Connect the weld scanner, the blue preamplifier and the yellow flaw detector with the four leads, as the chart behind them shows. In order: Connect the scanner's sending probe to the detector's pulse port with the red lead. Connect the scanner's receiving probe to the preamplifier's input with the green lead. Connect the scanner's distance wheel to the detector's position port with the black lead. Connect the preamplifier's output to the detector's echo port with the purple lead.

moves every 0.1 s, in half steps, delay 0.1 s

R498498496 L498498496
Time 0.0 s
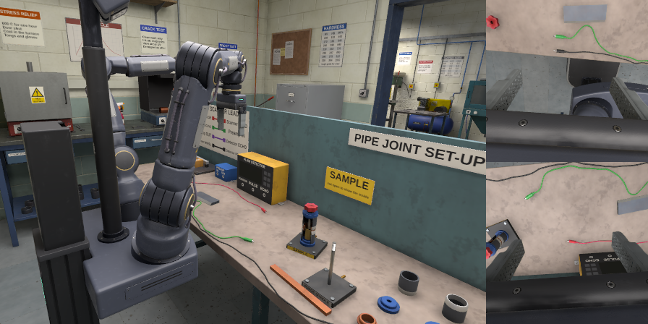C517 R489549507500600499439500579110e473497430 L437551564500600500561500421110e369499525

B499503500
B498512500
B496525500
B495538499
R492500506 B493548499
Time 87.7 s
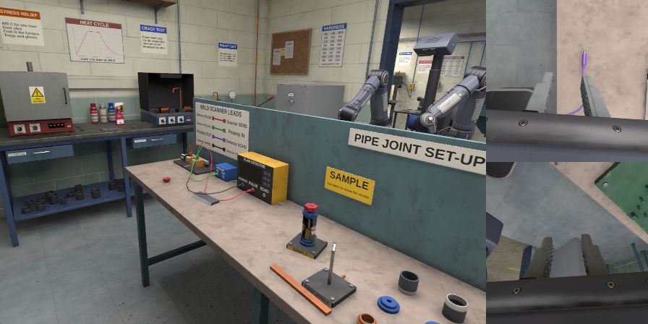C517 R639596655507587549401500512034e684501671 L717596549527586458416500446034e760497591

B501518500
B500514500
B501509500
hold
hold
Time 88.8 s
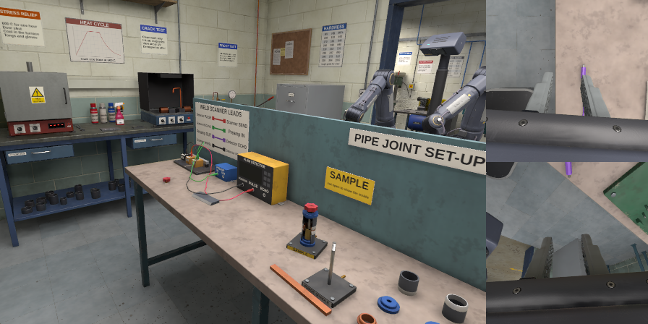C517 R643596649507587549401500512034e689501663 L721595543527586458416500446034e765497583

R494544485 L481544490
R490572476 L469572480
R486588473 L465588476
R489598479 L471598475
R492598489 L478596475
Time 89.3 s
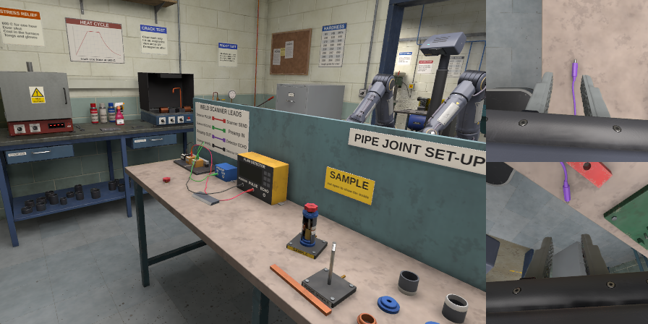C517 R640612644507587550401501512034e684506652 L714612538528586458416501446034e749501582

R497580499 L492578480
R501558506 L502558486
R502528508 L503530494
L504510500501500502500
hold
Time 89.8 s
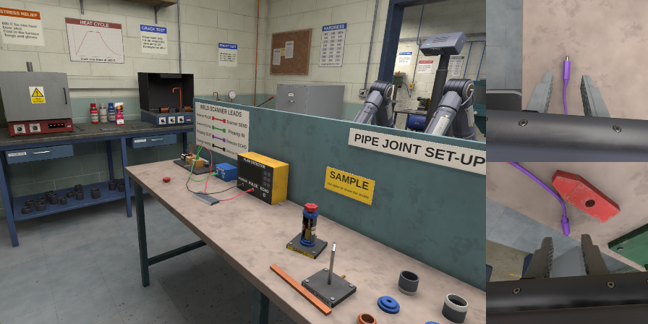C517 R640627644506587549401500512034e678515642 L712627534528586458416501446034e732510579

L501498502
hold
hold
R505512509501498502494 L507512492498498501500
R507526519 L513526482
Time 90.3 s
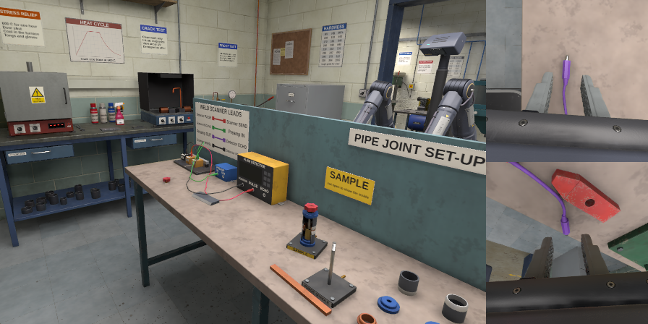C517 R640627644506587549401500512034e678515642 L712627534527587458416500446034e732510579

R507536521503498501500 L517536480500498500500
R504536521 L514534484500498500500
R504530512500498500500 L509530491
R503522505 L504524495
R501512502
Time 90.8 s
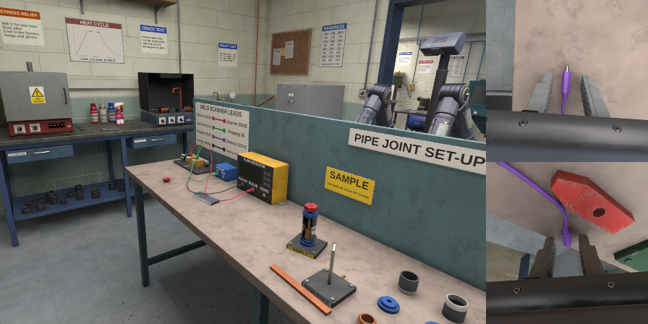C517 R641636648505586550401500510028e675519638 L715636530528586458417500444034e727515577

hold
L501498502
R503498501500500500472 L501500502500500500466
hold
hold
hold
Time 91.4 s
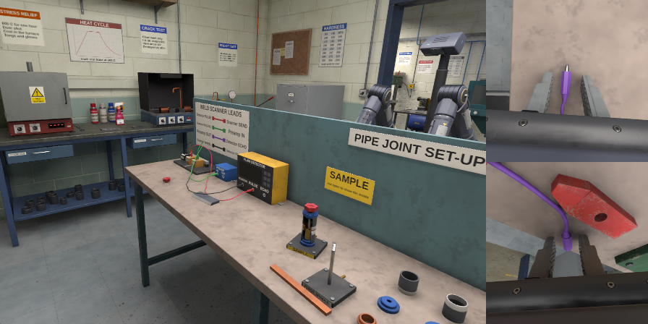C517 R641637649505586550401500510028e675520638 L715637529528586458417500444034e725516576

hold
hold
R501496502 L501496502
R503476496500492500500 L500486504500502500500
R505454493500484500500 L499472507500506500500
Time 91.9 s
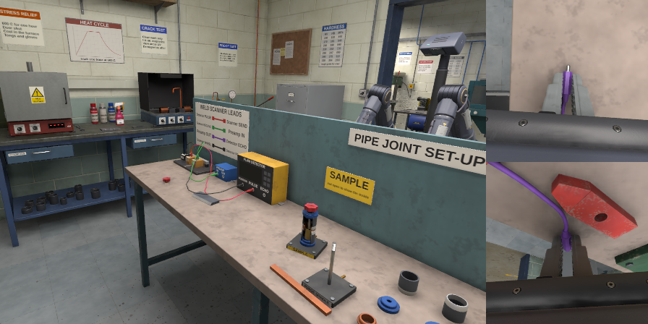C517 R641637649505586550401500510010e675520638 L715637529528586458417500444010e725516576

R508438489500474500500e533458533 L497454511500512500500
R508436489500466500500 L493440513500516500500
R507444487500460500500 L490436515500522500500
R506458490500460500500 L494444514500526500500
R504468491500460500500 L495454512500528500500
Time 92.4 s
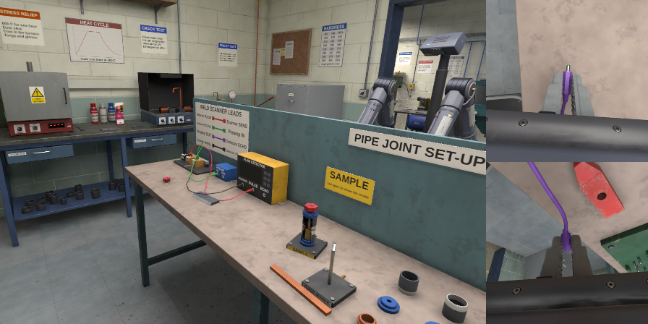C517 R642623646493586550401500486010e684510645 L713626532523587455411500454010e735508579

R503472494500460500500 L495460512500526500500
R505474493500460500500 L495464512500526500500
R505474493500460500500 L498466513500528500500
R504474491500460500500 L497468511498528501500
R505474493500460500500 L497468511498526501500
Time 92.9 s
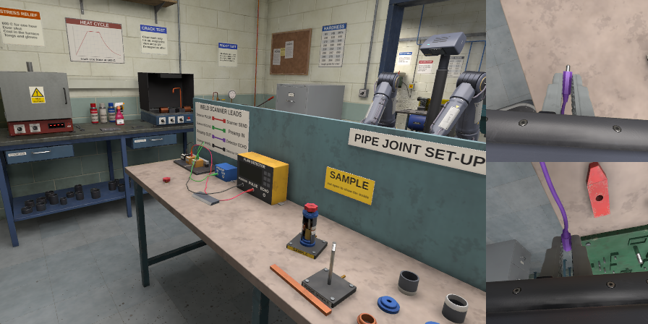C517 R643616643476586544412500452010e690504653 L712615535511587451403500478010e748501582

R505476493500460500500 L497470511500526500500
R505474493500460500500 L497468511500528500500
R504474491500460500500 L496468513500528500500
R504474491500462500500 L496468513500526500500
R506474490500460500500 L496470513500526500500
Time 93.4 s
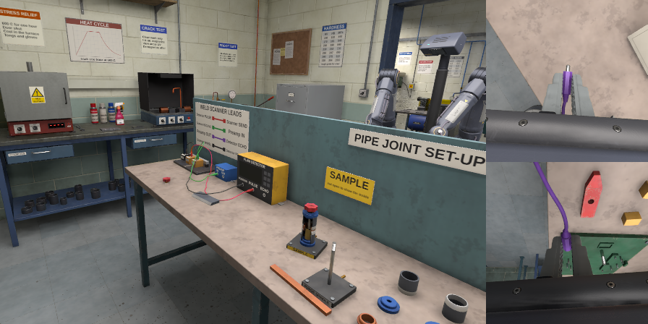C517 R644610641462586533435500424010e695499663 L711608537499586450400500502010e761498582

R507474492500460500500 L497472515500528500500
R507474492500460500500 L496472518500528500500
R506474490500462500500 L496472518500526500500
R506474490500462500500 L495474521500526500500
R506474490500460500500 L496474522500528500500
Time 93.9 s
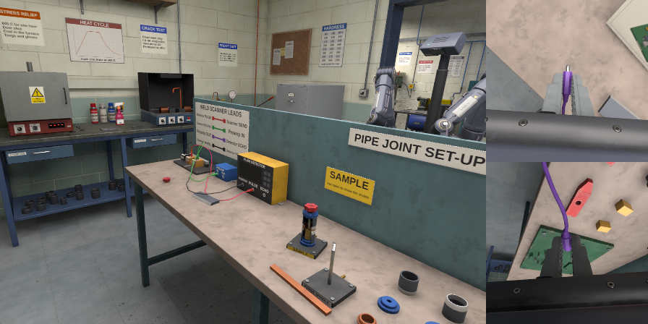C517 R645603638453587518466501406010e697496677 L709600541487586452403500526010e774497582

R509474491500460500500 L495476525500528500500
R509474491498462501500 L495478525500526500500
R509474491498462501500 L494478528500526500500
R509474491500460500500 L494478528500528500500
R511474490500460500500 L496478527500528500500
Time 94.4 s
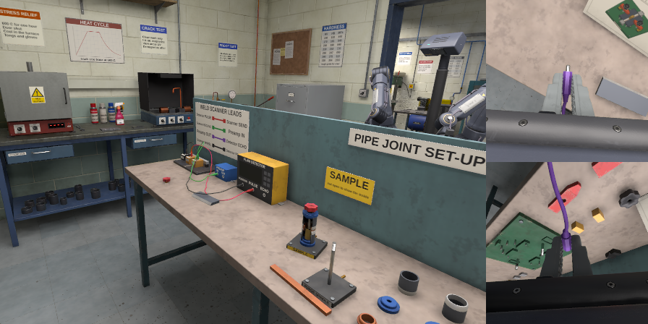C517 R647597635450587500501500400010e696496693 L708594547475586456413500549010e785498581

R511474490500460500500 L496478527500526500500
R511474490500462500500 L496478527500526500500
R511474490500462500500 L496478527500528500500
R511474490500460500500 L496478527500526500500
R511474490500460500500 L496480527500524500500
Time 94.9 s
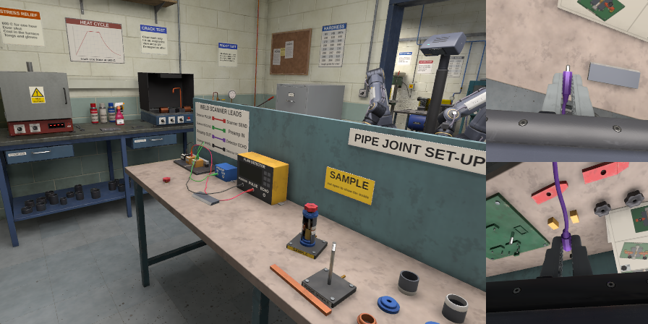C517 R649590633453587483535500406010e696499707 L706589554466586463427500569010e794499581

R509476491500464500500 L496482522500520500500
R508480494500470500500 L498488517500516500500
R507488496500482500500 L500492509
L500496504500504500500
hold
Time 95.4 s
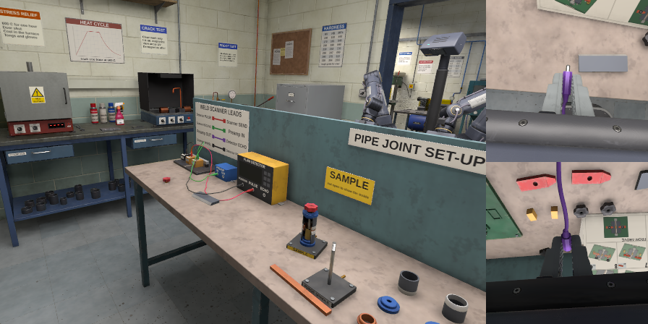C517 R651585630460587470560500420010e696502716 L705585559460586469439500580010e799501581

hold
hold
L503500501
B500499500
B500496500
B500492500
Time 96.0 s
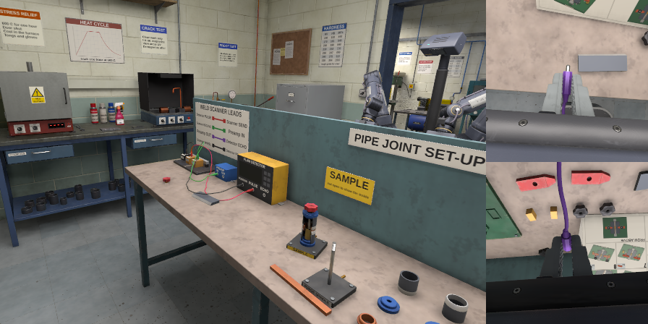C517 R651585630460587470560500420010e696502716 L705585559460586470440500580010e799501581

B499487500
B499482500
B499477500
B499473500
B499469500
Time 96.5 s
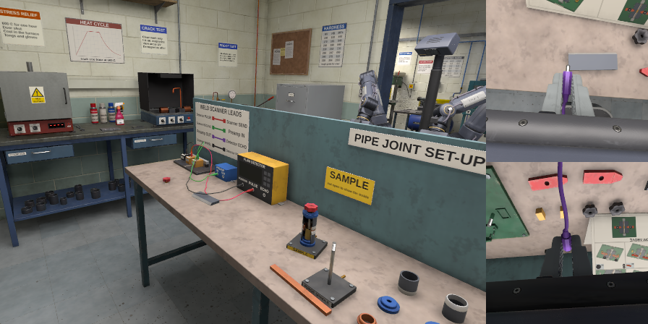C517 R646585637460587470560500420010e692502722 L700585566460586470440500580010e795501587

B498465500
B498461500
B498458499
B498453499
B498449500
